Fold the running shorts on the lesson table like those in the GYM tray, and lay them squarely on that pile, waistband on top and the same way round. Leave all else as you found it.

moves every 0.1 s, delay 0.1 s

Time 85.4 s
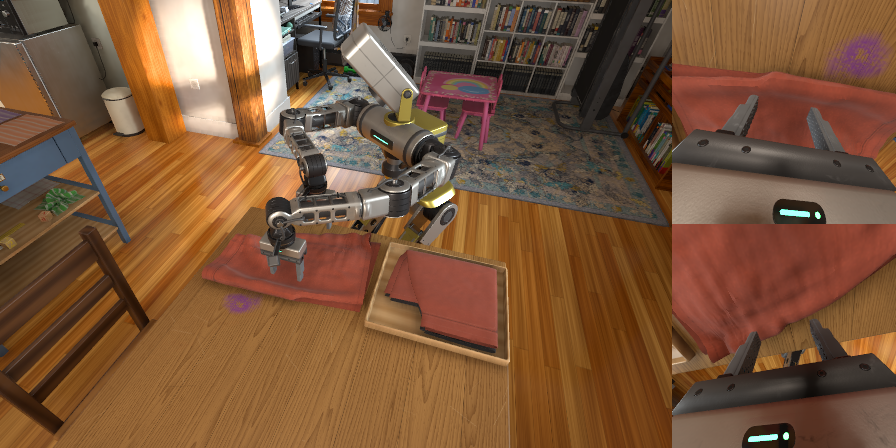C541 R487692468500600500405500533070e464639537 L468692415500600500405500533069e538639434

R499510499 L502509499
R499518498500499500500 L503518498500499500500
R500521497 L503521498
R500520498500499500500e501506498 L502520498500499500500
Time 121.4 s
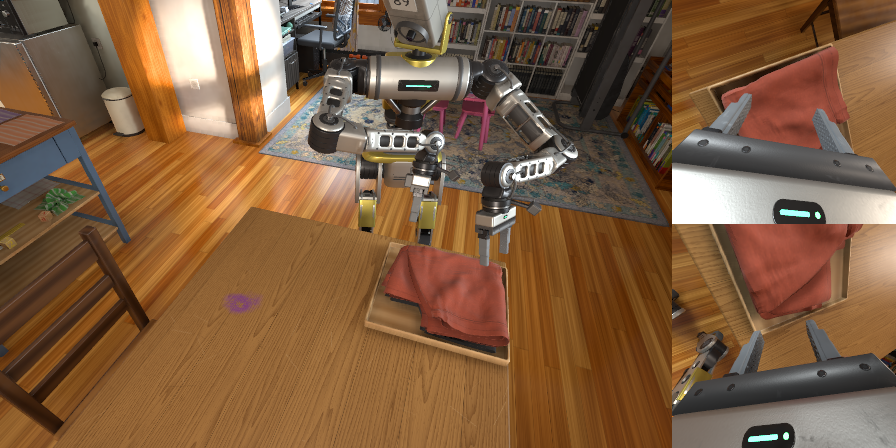C541 R558671451486590460472457414060e495609461 L603672411512591461421485440086e656632475

L492501483500513487500
L492501483500512488503
L491502483499513493500
L490502483498514498503
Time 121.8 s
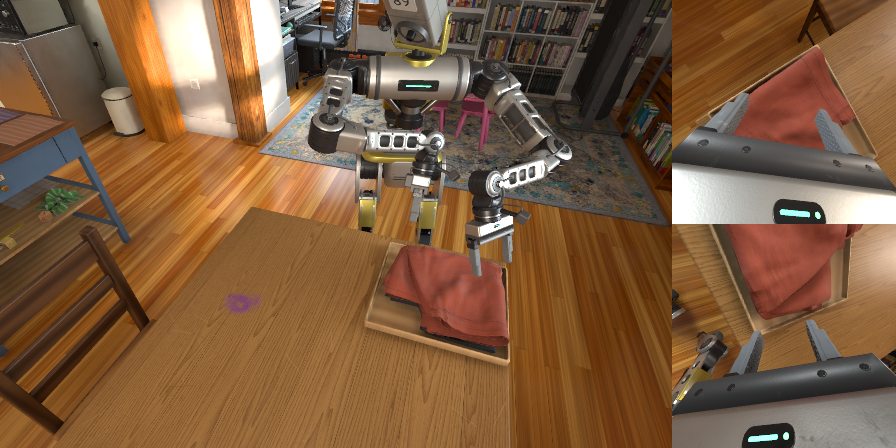C541 R558671451486590460472457414060e495609461 L600672404520588458410500456093e648630469

L490504483498515500500
L489505483498515501500
L489506483499515501500
L490506483499515500505
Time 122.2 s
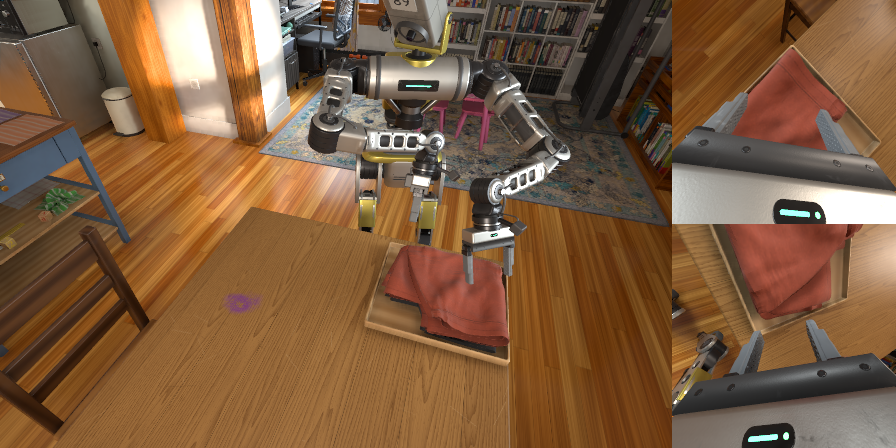C541 R558671451486590460472457414060e495609461 L596674396510587453403499477096e646629468

L491507484498514500500
L490508485498514500503
L490509485498515500500
L491509484498515500503
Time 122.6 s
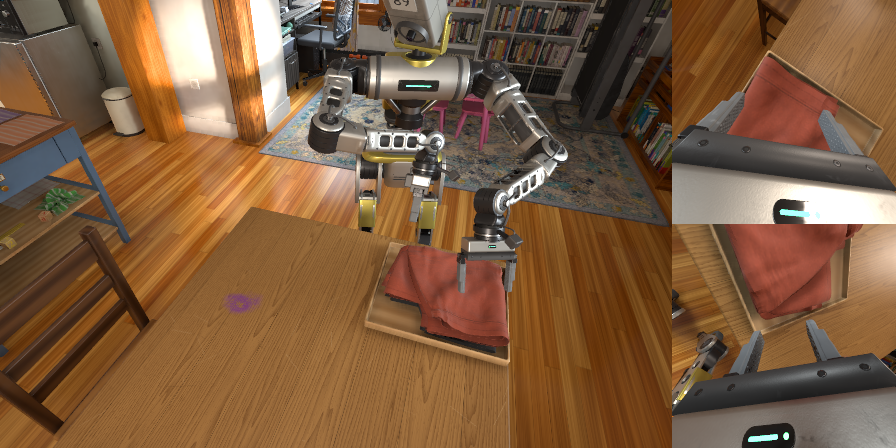C541 R558671451486590460472457414060e495609461 L592678389500586450400500499104e644629467

L492510485499515500500e494498497
L491510485499515500503e493496496
L491510485498514500500e491499497
L492510487498513500500
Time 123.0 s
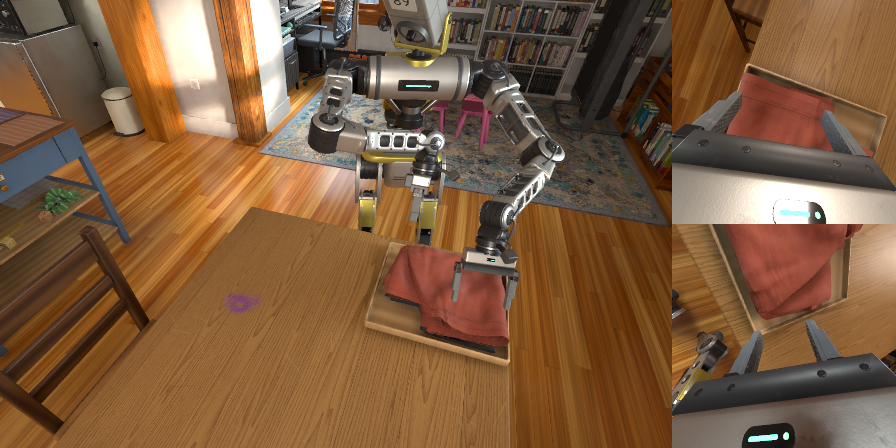C541 R558671451486590460472457414060e495609461 L588682382489585449402500521110e641628466

L495506492499508500500
L499502497500503500500
hold
hold
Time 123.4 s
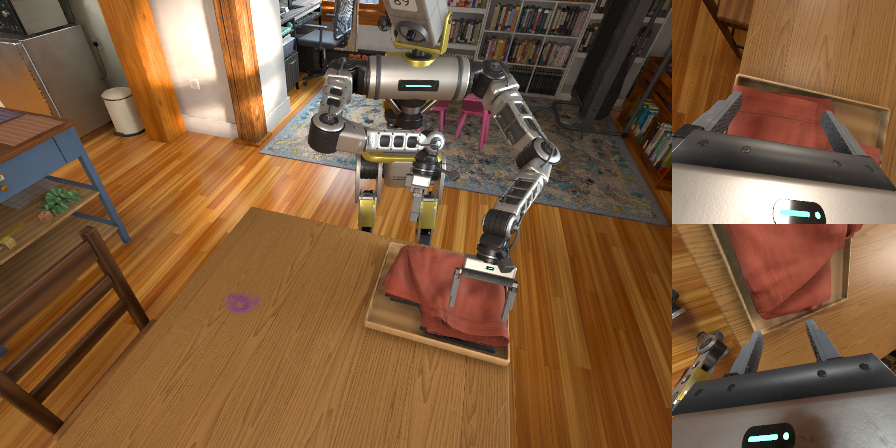C541 R558671451486590460472457414060e495609461 L586684379484585450405500531110e638629465

L499510500
L499521498
L499525498
L499521498
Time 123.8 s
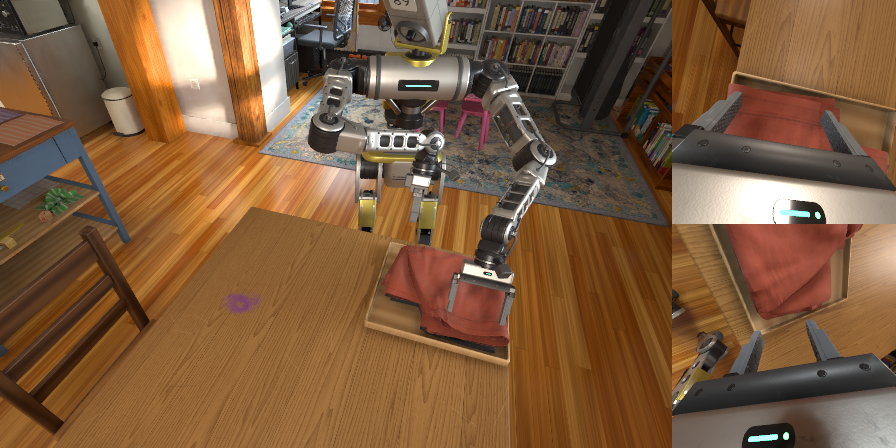C541 R558671451486590460472457414060e495609461 L586690379484585450405500531110e636631465

L499517499
L499514499
L499511499
L499509499
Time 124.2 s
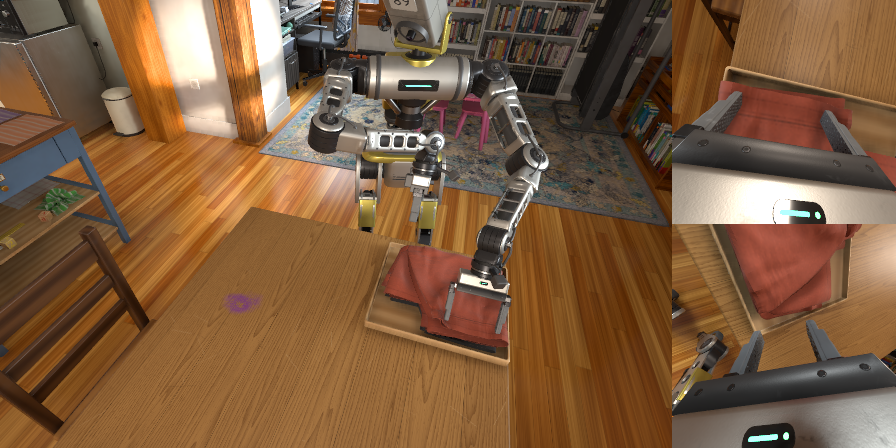C541 R558671451486590460472457414060e495609461 L586697378484585450405500531110e632633466

L499508500
L499507500
L500506500
L500504500
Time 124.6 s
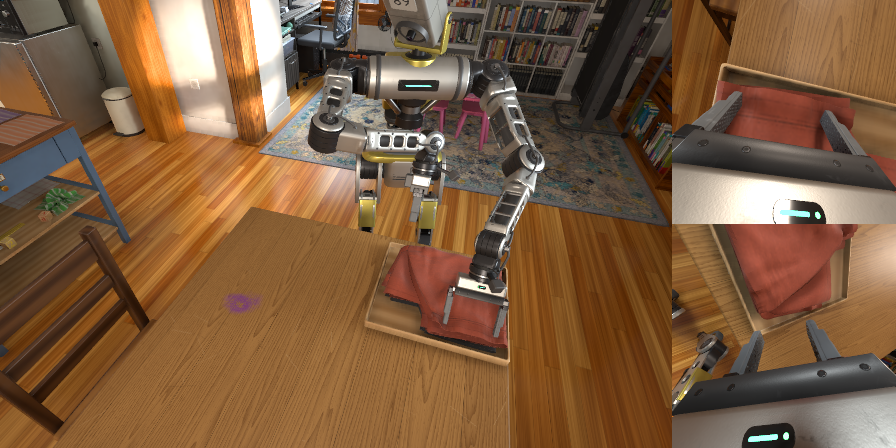C541 R558671451486590460472457414060e495609461 L585700378484585450405500531110e630635466

hold
hold
hold
L498501501
L496501502
